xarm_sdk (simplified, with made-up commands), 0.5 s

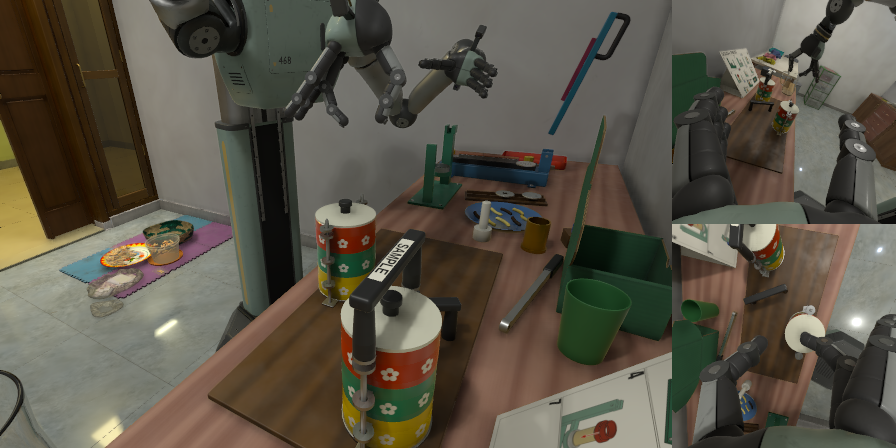R 530 -217 1030, 23 -19 -95, -84 -54 -9, 38, tips 0 -28 145, 23 100 131, 0 27 146, -23 102 129. L 437 190 1062, 36 -93 -7, -89 -37 28, 126, tips 0 76 145, 23 -74 147, 0 -74 147, -23 -74 147. Camera 904 -618 1107, -67 62 -41, 69 73 -2
right.set_servo_cartesian([529.6, -217.1, 1030.1, -174.5, -16.6, -58.6])
right.set_gripper_position(253)
right.move_thumb(0.0, -28.5, 144.9)
right.move_index(23.0, 100.4, 131.2)
right.move_middle(0.0, 26.8, 146.4)
right.move_ring(-23.0, 102.5, 129.0)
left.set_servo_cartesian([436.8, 190.5, 1062.0, 104.2, -73.3, 7.5])
left.set_gripper_position(850)
left.move_thumb(0.0, 75.7, 144.9)
left.move_index(23.0, -74.1, 146.5)
left.move_middle(0.0, -74.1, 146.5)
left.move_ring(-23.0, -74.1, 146.5)

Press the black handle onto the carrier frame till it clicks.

right.set_servo_cartesian([613.6, -233.5, 987.9, -176.6, -9.6, -90.3])
right.move_thumb(0.0, -28.6, 144.8)
right.move_index(23.0, 103.4, 128.2)
right.move_middle(0.0, 26.6, 146.4)
right.move_ring(-23.0, 102.1, 129.4)
left.set_servo_cartesian([437.3, 190.8, 1061.4, 104.3, -73.3, 7.5])
